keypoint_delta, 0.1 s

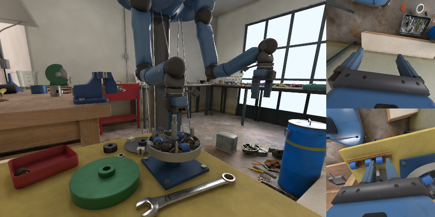R 42 190 549, -1 100 0, 49 0 -87, 30. L 477 86 732, 0 100 0, 88 0 48, 94. Base. Camera 248, 0 20 98, 100 -1 0

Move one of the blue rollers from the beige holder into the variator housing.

R496504500502501501503501502 L500500500 B500500500
